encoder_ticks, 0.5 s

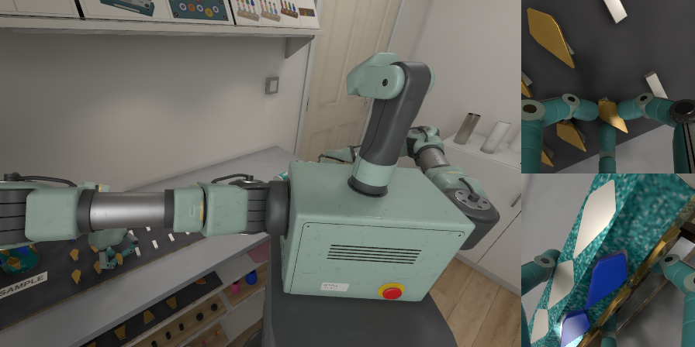R joints 95 21 -116 104 -147 48 57, 577 21 56, 50 41 -76, -58 -48 -65, 91, tips 0 -61 146, 44 26 147, -41 25 147. L joints 60 119 -95 110 -104 65 -83, 131 623 18, 0 0 -100, 58 -82 0, 21, tips 0 19 133, 16 -10 132, -15 -10 132. Torso joints 334. Base. Camera -335 196 659, 84 0 -54, 3 -100 5
3125,2291,729,3232,380,2594,2694,91,0,-61,146,44,26,147,-41,25,147,2735,3406,964,3304,863,2788,1103,21,0,19,133,16,-10,132,-15,-10,132,334,0,0,2048

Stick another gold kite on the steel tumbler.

3123,2291,729,3231,376,2594,2695,95,0,-64,146,46,27,147,-43,27,147,2717,3422,1056,3359,849,2868,1075,6,0,14,130,13,-5,130,-13,-6,131,335,0,0,2048
